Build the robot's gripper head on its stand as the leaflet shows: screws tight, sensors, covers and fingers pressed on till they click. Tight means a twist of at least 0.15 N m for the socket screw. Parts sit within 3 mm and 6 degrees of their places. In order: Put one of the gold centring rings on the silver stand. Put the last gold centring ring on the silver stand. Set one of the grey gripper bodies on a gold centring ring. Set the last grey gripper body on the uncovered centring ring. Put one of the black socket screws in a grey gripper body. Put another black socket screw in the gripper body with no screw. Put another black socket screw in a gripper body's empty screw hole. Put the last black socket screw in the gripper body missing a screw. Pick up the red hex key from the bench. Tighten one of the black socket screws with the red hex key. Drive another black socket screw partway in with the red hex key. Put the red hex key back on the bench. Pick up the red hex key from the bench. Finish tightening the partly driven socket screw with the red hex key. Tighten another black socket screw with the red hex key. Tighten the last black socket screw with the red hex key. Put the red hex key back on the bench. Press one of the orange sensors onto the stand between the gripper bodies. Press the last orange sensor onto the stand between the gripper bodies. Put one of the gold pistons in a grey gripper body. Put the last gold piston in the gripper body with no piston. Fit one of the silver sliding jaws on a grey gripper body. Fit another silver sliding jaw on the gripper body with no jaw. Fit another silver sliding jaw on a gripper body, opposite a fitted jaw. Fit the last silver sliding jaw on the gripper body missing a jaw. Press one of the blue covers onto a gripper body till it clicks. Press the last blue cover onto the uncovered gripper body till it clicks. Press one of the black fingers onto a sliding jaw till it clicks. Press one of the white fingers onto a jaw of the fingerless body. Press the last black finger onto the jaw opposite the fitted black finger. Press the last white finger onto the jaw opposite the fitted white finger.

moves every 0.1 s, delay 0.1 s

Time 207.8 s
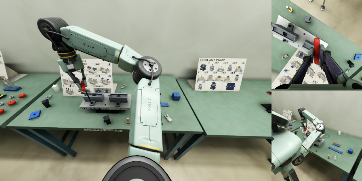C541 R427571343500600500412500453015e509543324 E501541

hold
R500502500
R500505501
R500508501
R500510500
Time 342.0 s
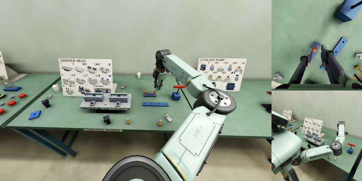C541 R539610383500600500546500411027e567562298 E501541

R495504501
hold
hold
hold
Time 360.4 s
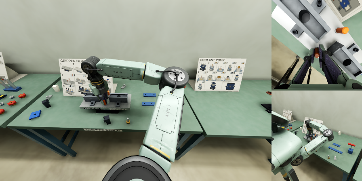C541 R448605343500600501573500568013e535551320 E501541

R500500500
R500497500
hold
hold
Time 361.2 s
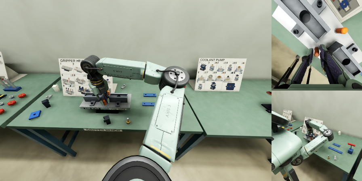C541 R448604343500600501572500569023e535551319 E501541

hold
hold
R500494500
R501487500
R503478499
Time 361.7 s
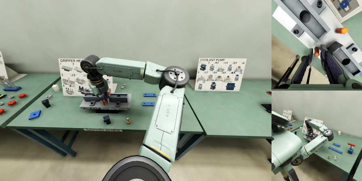C541 R448604343500600500572500569023e535550319 E501541

R506474497499501500503e502492496
R513477492
R522485488500500500500
R532498483
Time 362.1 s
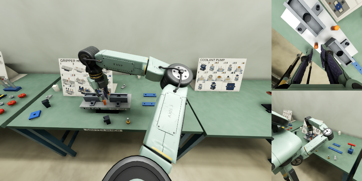C541 R451594341500600500573500568026e537547317 E501541

R537510480
R539519478
R539523478
R537526479
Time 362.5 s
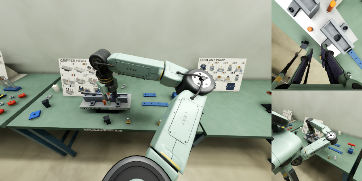C541 R466597333499600501573500569026e552549308 E501541

R536527480
R532526482
R526523485
R517516490
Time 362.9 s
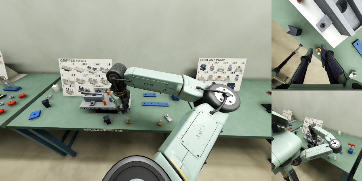C541 R481608324499600501573500569026e567557297 E501541

R511510494
hold
hold
R500500500
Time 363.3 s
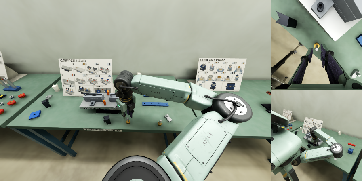C541 R486613322499600500573500569026e572560292 E501541

hold
R500501500
R500505500e500505502
R499509499e500507503
R499511500
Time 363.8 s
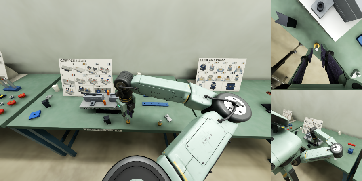C541 R486613322500600500573500569026e572561292 E501541

R500511500
R500511500
R500509500
hold
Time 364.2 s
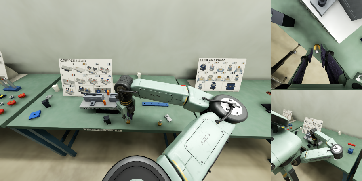C541 R486619321500600500573500569026e572564293 E501541

hold
R500500500500500500474
hold
hold
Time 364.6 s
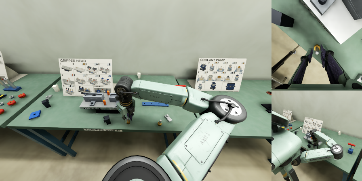C541 R486619321500600500573500569026e572564293 E501541

hold
hold
hold
hold
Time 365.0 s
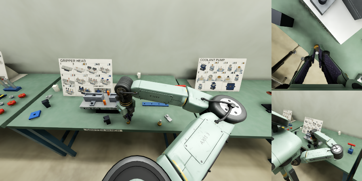C541 R486620321500600500573500569010e572564293 E501541

hold
R500499500
R500496500
R500493500
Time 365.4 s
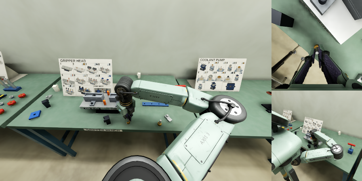C541 R486619321500600500573500569009e572564292 E501541

R500489500
R501486500
R501488501
R500492500
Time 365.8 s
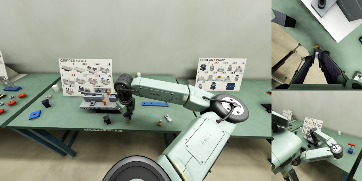C541 R486615321500600500573500569009e572562292 E501541

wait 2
R500500500
hold
R499499500
R496496502
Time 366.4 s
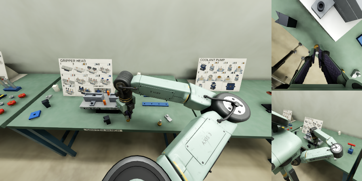C541 R486613321500600500573500569009e571561292 E501541

R492491505
R484484509
R476478513
R470473517
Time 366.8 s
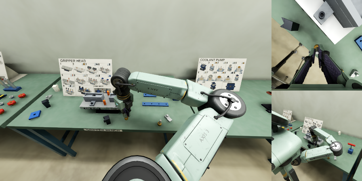C541 R481608324500600500573500569009e565556299 E501541

R467470519
R466469519
R465471519
R462475521
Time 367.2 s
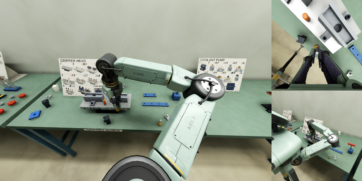C541 R467595332500600500573500569009e550547309 E501541

R460479522
R459485523
R458490524
R457495524e455500519
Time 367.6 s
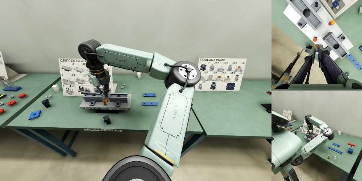C541 R452587341500600499573500569009e537543316 E501541

R457499524
R461501523
R468501519
R478501513
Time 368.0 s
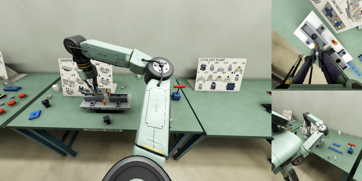C541 R434586351500600499573500569009e518543323 E501541

R487502508
hold
R499501501
R500500500
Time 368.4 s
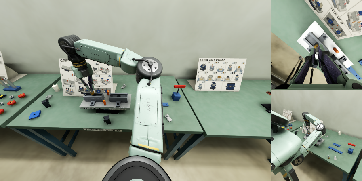C541 R427586355500600500573500569009e510544324 E501541

hold
R500500500
R500503500
R500506500
R500508501
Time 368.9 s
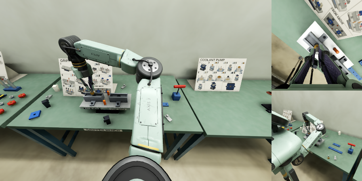C541 R427588355500600500573500569009e511544324 E501541

R500508501
R500510500
R501513500
R500514500
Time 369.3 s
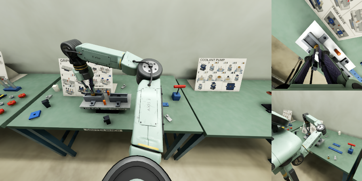C541 R427592355500600500573500569009e511546325 E501541

R500513500
R500511500
R500508500
R500504500
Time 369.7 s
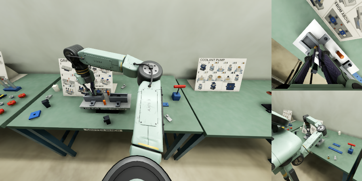C541 R427597355500600500573500569009e512548326 E501541

hold
hold
R500501500500500500513
hold
hold
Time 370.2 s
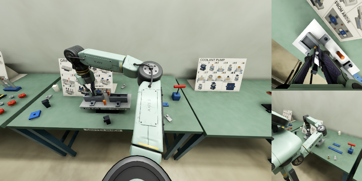C541 R427597355500600500573500569009e512548326 E501541

hold
hold
hold
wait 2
R500494500
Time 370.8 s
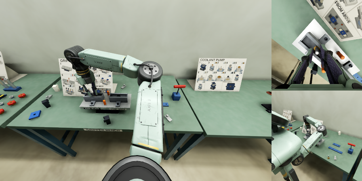C541 R427597355500600500573500569022e512548326 E501541

R501487500
R505479498
R512475496500500499503
R523480492
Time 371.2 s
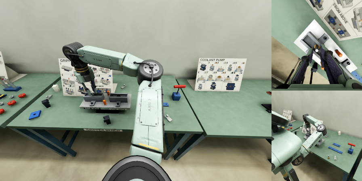C541 R429591354500600500573500569022e514545324 E501541

R534488489500500500500
R545497486
R550505484
R552509483
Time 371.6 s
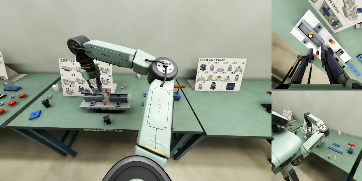C541 R442586350500600501573500569025e525543320 E501541

R553509482
R553508482
R553508482e546513473
R551509483
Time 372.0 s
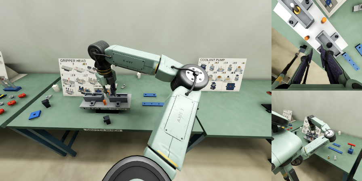C541 R467590341500600501573500569025e552547307 E501541

R551511484
R552513483
R550514483e536503456
R550517484e534502452
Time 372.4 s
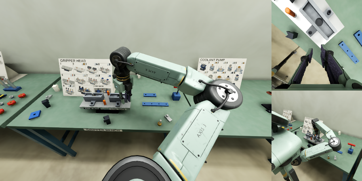C541 R486594335500600501573500569025e566552296 E501541

R550518483
R550519483
R550519484e524511449
R549518484e518502446
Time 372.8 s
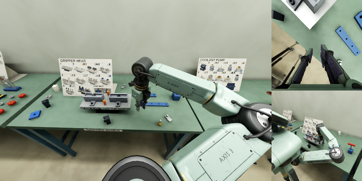C541 R510603327499600501573500569025e582558269 E501541

R549517484e515507448
R544516485
R536514488
R525510492
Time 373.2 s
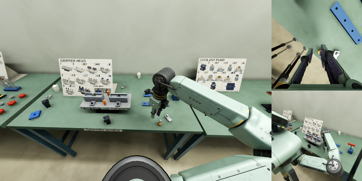C541 R528610321499600501573500569025e587562253 E501541

R516506495
R507502498
hold
R500500500
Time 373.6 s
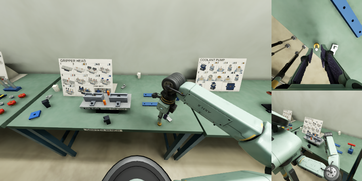C541 R536613318500600500573500569025e588565245 E501541

hold
hold
R499504499
R499509499
R500511500
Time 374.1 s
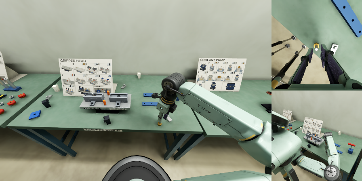C541 R536613318500600500573500569025e588565246 E501541

R500512500
R500511500
R500508500
R500504500
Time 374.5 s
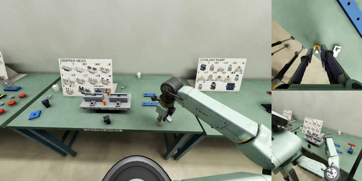C541 R536619318500600500573500569025e588568245 E501541

hold
hold
R500500500500500500475
hold
